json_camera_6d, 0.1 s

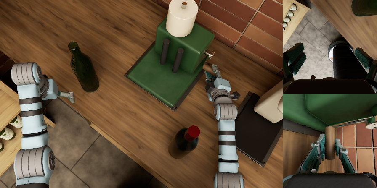R 296 -95 993, 2 -68 73, 31 -69 -65, 23. L -313 33 862, -1 38 93, 99 -12 6, 120. Camera 1820, 1 -38 -93
{"right": {"position": [0.296, -0.095, 0.993], "rotation": [-0.950, -0.244, -0.195, 0.311, -0.691, -0.653], "gripper": 0.023}, "left": {"position": [-0.313, 0.033, 0.862], "rotation": [-0.132, -0.918, 0.373, 0.991, -0.119, 0.058], "gripper": 0.120}}

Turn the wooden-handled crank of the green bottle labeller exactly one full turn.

{"right": {"position": [0.292, -0.091, 0.993], "rotation": [-0.949, -0.246, -0.195, 0.313, -0.691, -0.652], "gripper": 0.020}, "left": {"position": [-0.313, 0.032, 0.863], "rotation": [-0.132, -0.918, 0.375, 0.991, -0.119, 0.058], "gripper": 0.120}}
